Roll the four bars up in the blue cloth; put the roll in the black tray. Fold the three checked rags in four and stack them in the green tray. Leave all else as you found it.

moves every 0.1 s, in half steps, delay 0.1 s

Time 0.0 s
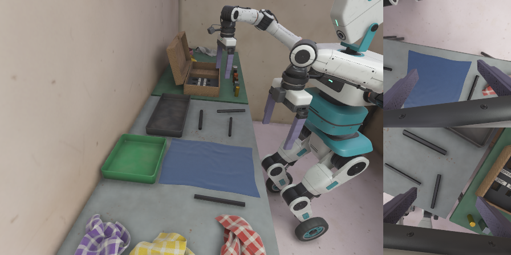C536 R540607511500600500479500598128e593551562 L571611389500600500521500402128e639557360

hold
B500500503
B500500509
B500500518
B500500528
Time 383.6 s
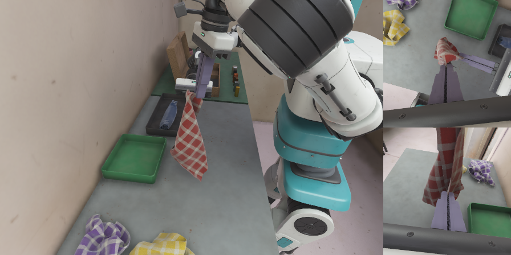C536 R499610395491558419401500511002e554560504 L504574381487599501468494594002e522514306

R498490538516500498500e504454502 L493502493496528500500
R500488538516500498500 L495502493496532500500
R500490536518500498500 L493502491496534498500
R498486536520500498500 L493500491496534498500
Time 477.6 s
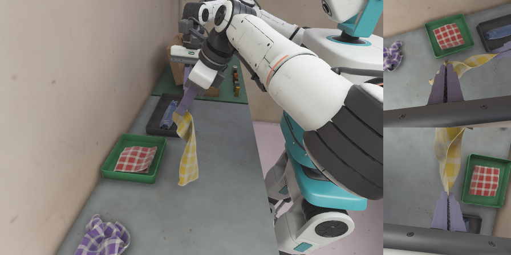C536 R497595412494598484401496511002e545530485 L492583373462589525528485595003e538534286

R503484512526500501500 L498516496511482495500
R503486510522500500500 L500510500508488497500
R501488508518500500500 L500506500504492496500
R502492504514500500500 L500504498502496498500
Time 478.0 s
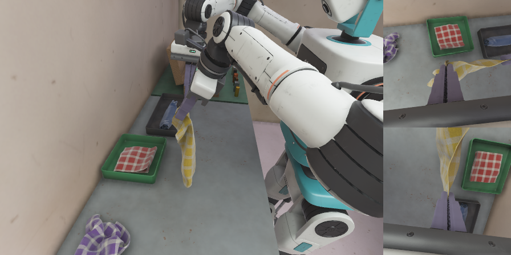C536 R497591414494600502401494511002e544525475 L491586373462588528517477596003e539537283

R502496504508500499500 L500502500
R502498502504500500500
hold
hold
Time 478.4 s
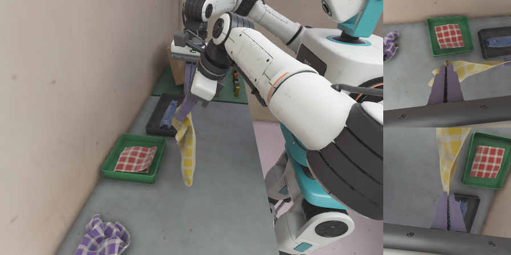C536 R497590415494599508401493511002e543523472 L491586373463588528516476596003e539537283

hold
hold
hold
hold
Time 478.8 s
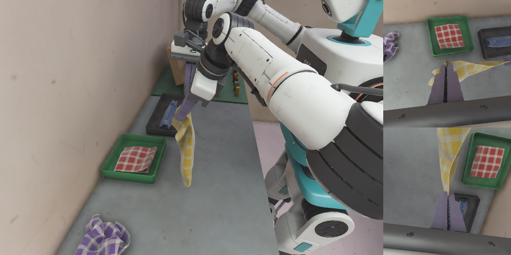C536 R498590415494599508401493510002e543523472 L491586373463588528516477596003e539537283

hold
hold
hold
hold
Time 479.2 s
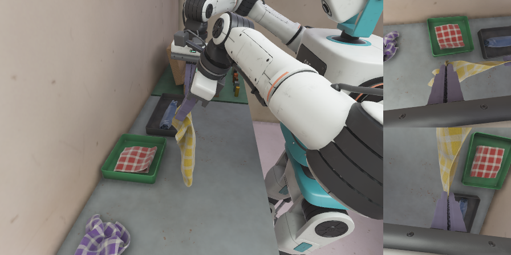C536 R498590415494599508401493510002e543523472 L491586373463588528516477596003e539537283

R478510502e495502489 L478508498500500498500
R456520501 L456518497500500496500
R445532502 L444528498500500496500
R449538502 L450536498498500496500
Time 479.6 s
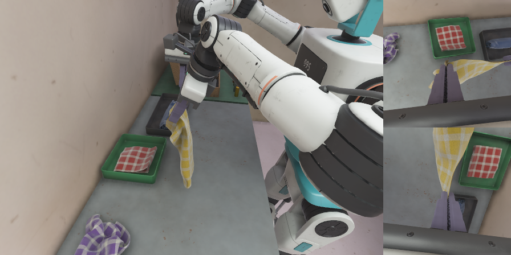C536 R491593415494600508401494511002e542524469 L485589372465589528515476596003e538538284

R474542501 L474542499498500496500
R498546500 L496546498500500496500
R510550499e497514510 L510550497500500498500
R514554498e497516510 L516552498500500496500
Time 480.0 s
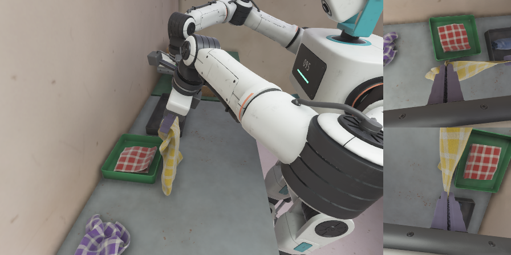C536 R487603415494599508401493510002e539530467 L481598372468590528515476596003e535542286

R520552498e499514512 L520552498499500494500
R526550499 L527550497499500494500
R532550498 L533550496499500494500e502508496
R539552494500500502500 L541550496497502494500e503510494
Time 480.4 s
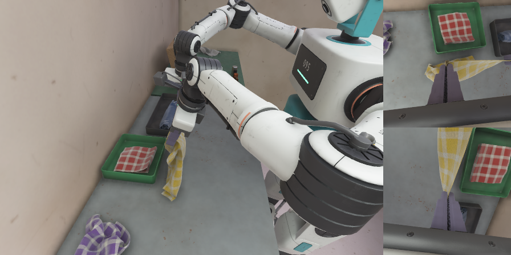C536 R492615415494599508401493511002e539533469 L486609372471592527514476596003e535546285

R547552493 L547548495497502494500e503516494
R553552494500500502500 L553548494497500492500e505514491
R555550494500500502500 L557548492497500492500
R557550494500500504500 L559548493495500491500
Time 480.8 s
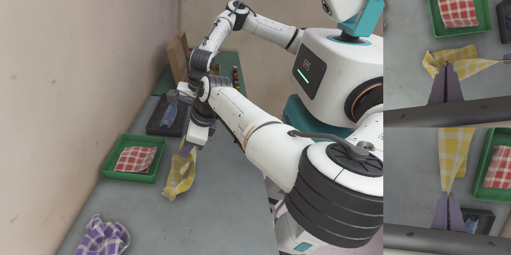C536 R502626413492599508401491511002e538536472 L496620370476594525514478597003e536549283

R559548494 L561546493495500491500
R561546495500500502500 L561546493495500491500
R559544493502500502500e495506489 L559544493495500491500
R557544492502500502500e494504483 L559542493495500489500
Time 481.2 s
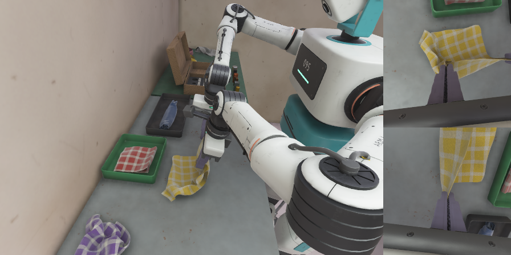C536 R515636412489599508401488511002e538538474 L510630369482596521513481597003e537553282

R553540494500500502500 L555540494497502490500
R551538496500500502500 L551538496497502492500
R549536495500500504500 L551536496495500491500
R551536494 L551536494495500489500
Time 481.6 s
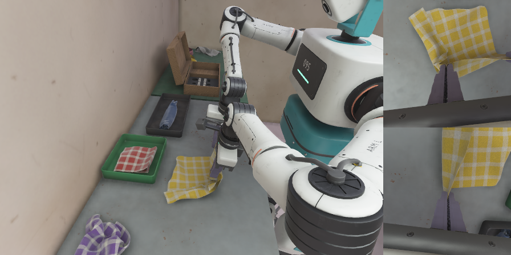C536 R527645411487599508402486510002e537540470 L521639368488598519512483598003e537556282

R551536494500500502500 L553538494495500487500e496514504
R551536496502500502500 L553538494497500488500e495510509
R547532495 L549532495497502490500e495512509
R541526494500500502500 L543528495497502492500
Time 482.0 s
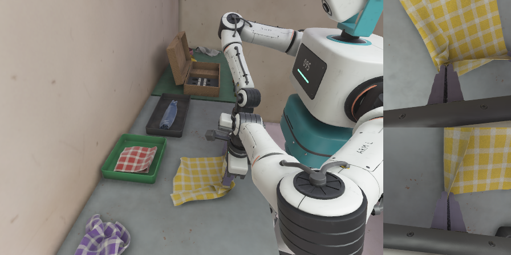C536 R538653409485598509402484510002e535545466 L533647366497599516511485598003e536559283

R531518495500500502500 L531522495497500492500
R520514498 L520514498
R510508499 L510506499498500498500
hold
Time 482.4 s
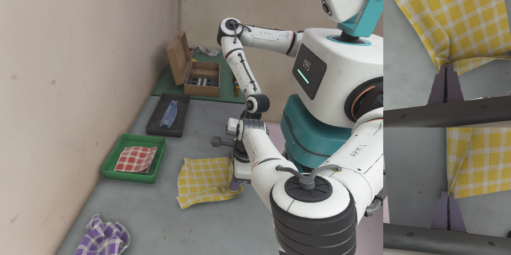C536 R544657409484598509402483510002e534549462 L539651366501599514511486598003e535562284

hold
hold
L508502501498500496500
L520502500495500491500
L532504500491502487500
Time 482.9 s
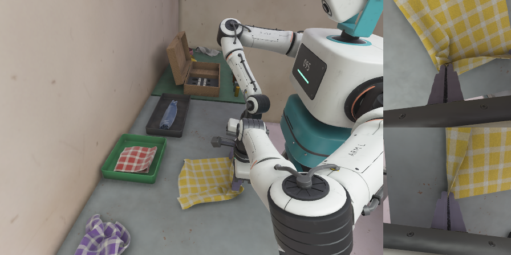C536 R544657409484598509402483510002e534549462 L540651366504599513511487599003e535563285

L538504500490502483500
L538504500490500483500
R500500502500500500510 L536504500494500483512
R502498502500500500509 L530502499496502485500
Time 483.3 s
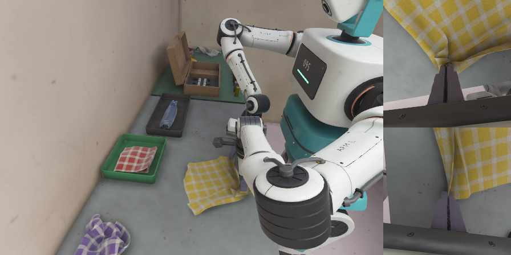C536 R544657408484598508402483510002e534549462 L548652366515599506510492599003e531564290

R506498501502500502520 L521498496497500490527
R508496501 L515494496499500494500
R510492499500500498529 L510490497500500496530
R512478497499500494500 L504476500
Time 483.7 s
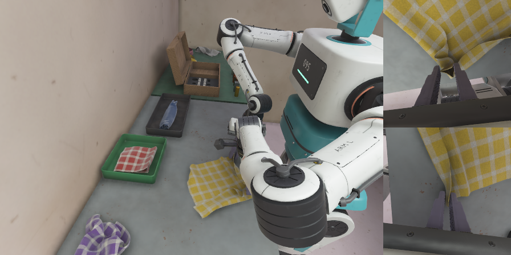C536 R545656409483598509402482510021e534549461 L552652365522597505510493599038e531565291

R512462497499500488510 L500460500500500502510
R508456499498500484500e509466523 L500454500499500506500
R506458499498500484500 L498458500501500508500
R504472498499502488500 L492474503501500508500
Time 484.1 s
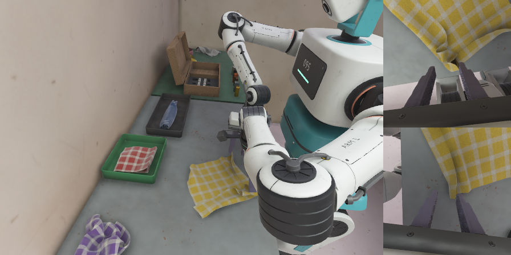C536 R547648408493599508401492511040e535544465 L553643365519598505510493599050e531561289

R502486498499506494500 L479492504499498508500e495486509
R500494496498510496500 L461500508497494506500e491486511
R499496494498514498503 L445502510497492506500
R499496492498520498500 L430502512497492508500
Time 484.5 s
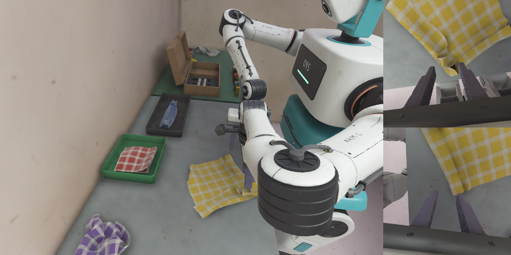C536 R548645408498600507401497516040e536542468 L546641367514599505507494600050e531558290

R499496492498524498504 L418502515497490508500
R499496490498526498500 L407502518497488508500
R501496488498530498505 L403502517497488508500
R499496488498532500500 L401502517497488508500
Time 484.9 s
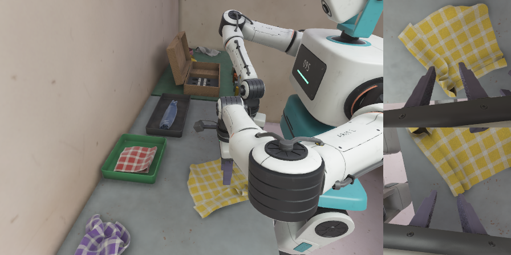C536 R548644406501600506406499534045e536543468 L528642370509600503500497600050e528557294

R499496488498534500500 L403502519497488508503e482496538
R500498486498536500500 L407502518497488508500e484494534
R500498486498538500500 L412502516497488508500e484498534
R500498484498538498503 L424502514497490508500e486502533
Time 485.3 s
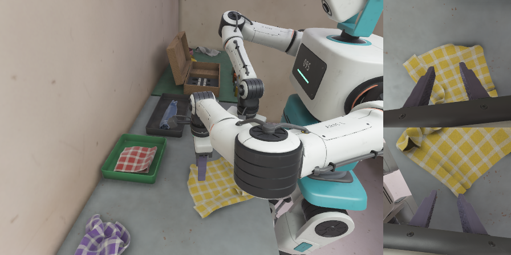C536 R548643403502600504418500558045e535544467 L507642374504600501491499600053e525557302

R498498484498538498500 L438500511499492506500e491498525
R498498486500538500500 L455502507500494504500e494498517
R500498486500536500500 L471500505500496504500e494502513
R500498486498536500500 L486500502
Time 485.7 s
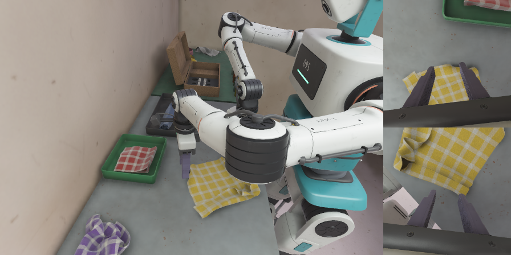C536 R547643399504600503438500579048e535544466 L495642376501600500485500599053e522557308

R499498488498536500500
R497498488500532500503
R497498488500530500500e499496490
R499500490500528500500e499496492
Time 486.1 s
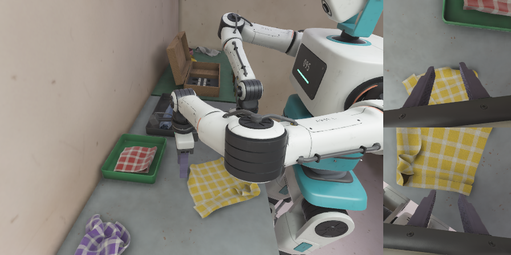C536 R547642397505600501460501592048e535545464 L494642376500600500485500599053e522557309

R499500492500524500505e499498494
R499500492498520498500e500498498
R499500494498516498500e500502496
R500500496500512500500
